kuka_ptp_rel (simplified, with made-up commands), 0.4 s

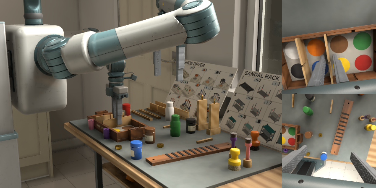R joints 112 53 -88 125 -67 98 -106, 458 -252 310, 0 0 -100, 0 -100 0, 128. L joints 92 30 -109 130 -100 75 -79, 428 103 53, 0 0 -100, 0 -100 0, 21. Torso joints 675. Base. Camera -323 -1366 541, 50 84 -22, 86 -52 -1

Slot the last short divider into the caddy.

L: PTP_REL {A1 0.32, A2 -0.01, A3 0.26, A4 -0.05, A5 0.50, A6 0.13, A7 -0.15}
L: GRIP(24.4)
